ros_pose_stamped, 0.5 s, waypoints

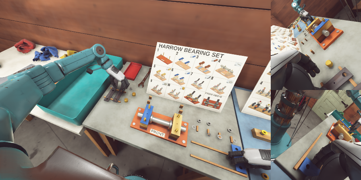R 359 -336 16, 0 0 -100, -5 100 0, 31, tips 16 23 124, 21 69 125, 4 69 125. L 519 279 66, 1 0 -100, -1 100 0, 39, tips 15 -20 125, 21 -74 126, 4 -74 125. Base. Camera 126 28 565, 61 24 -75, 36 -93 0
right_pose: {position: {x: 0.3588, y: -0.3358, z: 0.0164}, orientation: {x: 0.024, y: -1.000, z: 0.001, w: 0.003}}
right_gripper: {position: 0.0307}
right_thumb: {thumb_x: 0.0155, thumb_y: 0.0234, thumb_z: 0.1241}
right_index: {index_x: 0.0212, index_y: 0.0690, index_z: 0.1249}
right_middle: {middle_x: 0.0037, middle_y: 0.0692, middle_z: 0.1254}
left_pose: {position: {x: 0.5190, y: 0.2794, z: 0.0661}, orientation: {x: -0.006, y: 1.000, z: -0.002, w: 0.003}}
left_gripper: {position: 0.0389}
left_thumb: {thumb_x: 0.0153, thumb_y: -0.0198, thumb_z: 0.1246}
left_index: {index_x: 0.0208, index_y: -0.0736, index_z: 0.1255}
left_middle: {middle_x: 0.0044, middle_y: -0.0739, middle_z: 0.1250}
base: {forward: 0.0000, left: 0.0000, turn_left: 0.000}

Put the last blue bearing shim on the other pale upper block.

right_pose: {position: {x: 0.3627, y: -0.2946, z: 0.0672}, orientation: {x: 0.024, y: -1.000, z: 0.001, w: 0.003}}
right_gripper: {position: 0.0162}
right_thumb: {thumb_x: 0.0166, thumb_y: 0.0425, thumb_z: 0.1191}
right_index: {index_x: 0.0208, index_y: 0.0575, index_z: 0.1221}
right_middle: {middle_x: 0.0040, middle_y: 0.0616, middle_z: 0.1233}
left_gripper: {position: 0.0393}
left_thumb: {thumb_x: 0.0155, thumb_y: -0.0196, thumb_z: 0.1246}
left_index: {index_x: 0.0212, index_y: -0.0729, index_z: 0.1255}
left_middle: {middle_x: 0.0044, middle_y: -0.0741, middle_z: 0.1251}
